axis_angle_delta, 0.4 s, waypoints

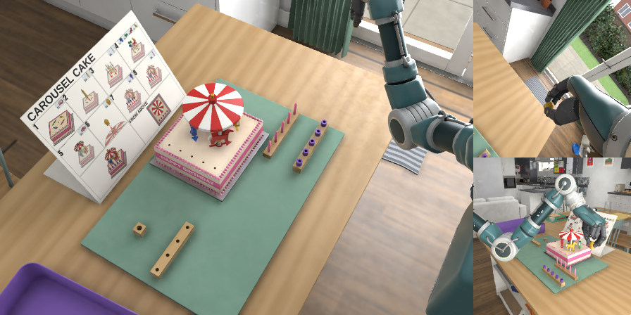R 488 -568 292, 0 -2 -100, 36 -93 2, 9, tips 16 34 124, 25 57 125, 6 60 125, -10 43 56, -22 41 51. Base. Camera 225 450 1143, 29 -48 -82, -86 -52 0

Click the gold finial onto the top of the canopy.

position: 5.2 8.6 -0.3; rotation: 0.02 -0.01 1.00 16.8; gripper: 0.0; thumb: 0.3 2.6 -1.1; index: -0.4 -1.3 -0.5; middle: -0.1 -1.5 -0.8; ring: 0.0 0.0 0.0; little: 0.0 0.0 0.0
base: 0.0 0.0 0.0
